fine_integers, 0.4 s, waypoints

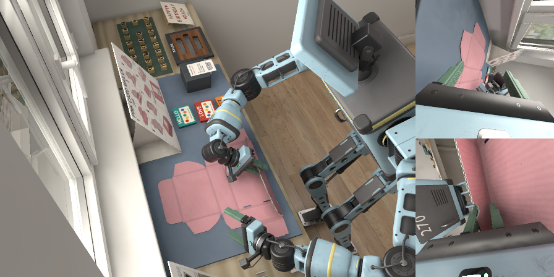R 413 -11 37, -78 27 -56, 58 -2 -82, 24. L 607 191 114, 47 -83 -30, 0 -34 94, 90. Base. Camera 812 767 1326, -15 -60 -79, -95 30 -4
41335,-1137,3727,-17026,-14470,6046,2364,60746,19076,11369,18767,3316,4651,9000,0,0,0

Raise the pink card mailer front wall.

42812,-1148,2919,-16842,-14230,6315,797,60771,19077,11338,18763,3314,4645,9000,16,4,1
